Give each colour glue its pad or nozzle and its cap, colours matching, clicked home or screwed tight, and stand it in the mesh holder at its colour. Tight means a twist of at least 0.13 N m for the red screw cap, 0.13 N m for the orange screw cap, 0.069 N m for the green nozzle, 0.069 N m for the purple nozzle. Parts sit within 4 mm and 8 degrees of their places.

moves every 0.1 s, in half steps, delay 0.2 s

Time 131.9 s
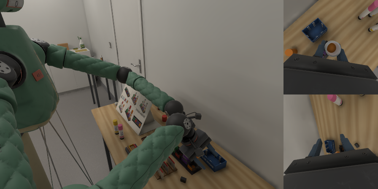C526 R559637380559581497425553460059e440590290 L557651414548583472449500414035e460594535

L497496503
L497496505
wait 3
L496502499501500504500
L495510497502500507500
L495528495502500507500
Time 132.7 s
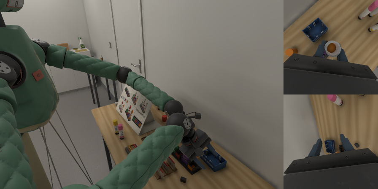C526 R559637380559581497425553460059e439590290 L557651414547583472449500414035e460594535

L495544497503500505500e504512462
L496548499
L498538501
L495528503500500500500
L497516503
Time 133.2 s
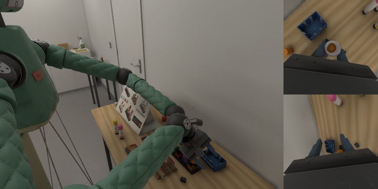C526 R559637380559581497425553460059e440590290 L557661413543586474449499414035e460597531

hold
L496500499
hold
hold
L498502501
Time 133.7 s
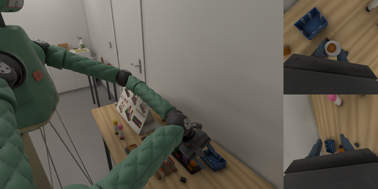C526 R559637380559581497425553460059e440590290 L557664413543586474449500414035e460598530

L497508503
L497518503
L499520502
L499518502
L498510501501500498500
